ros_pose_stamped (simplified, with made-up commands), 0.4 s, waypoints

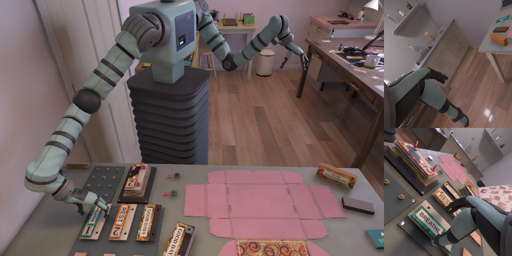R 36 -671 872, 1 -1 -100, 94 34 1, 66, tips 13 0 104, 20 79 105, 5 79 105. L 525 183 1116, 0 0 -100, -100 0 0, 81, tips 13 10 103, 18 -89 104, 3 -90 105. Base. Camera 527 -976 1519, -34 75 -57, 92 40 -3
right_pose: {position: {x: 0.0357, y: -0.6713, z: 0.8723}, orientation: {x: 0.573, y: 0.819, z: 0.000, w: 0.007}}
right_gripper: {position: 0.0661}
right_thumb: {thumb_x: 0.0128, thumb_y: -0.0001, thumb_z: 0.1045}
right_index: {index_x: 0.0201, index_y: 0.0786, index_z: 0.1053}
right_middle: {middle_x: 0.0054, middle_y: 0.0786, middle_z: 0.1053}
left_pose: {position: {x: 0.5246, y: 0.1833, z: 1.1161}, orientation: {x: -0.707, y: 0.707, z: 0.001, w: 0.000}}
left_gripper: {position: 0.0806}
left_thumb: {thumb_x: 0.0128, thumb_y: 0.0103, thumb_z: 0.1033}
left_index: {index_x: 0.0178, index_y: -0.0890, index_z: 0.1043}
left_middle: {middle_x: 0.0034, middle_y: -0.0895, middle_z: 0.1052}
base: {forward: 0.0000, left: 0.0000, turn_left: 0.000}

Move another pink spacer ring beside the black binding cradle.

right_pose: {position: {x: 0.0356, y: -0.6711, z: 0.8724}, orientation: {x: 0.573, y: 0.819, z: 0.000, w: 0.007}}
right_gripper: {position: 0.0604}
right_thumb: {thumb_x: 0.0127, thumb_y: -0.0083, thumb_z: 0.1035}
right_index: {index_x: 0.0139, index_y: 0.0870, index_z: 0.1043}
right_middle: {middle_x: 0.0044, middle_y: 0.0428, middle_z: 0.0831}
left_pose: {position: {x: 0.5245, y: 0.1835, z: 1.1162}, orientation: {x: -0.707, y: 0.707, z: 0.001, w: 0.000}}
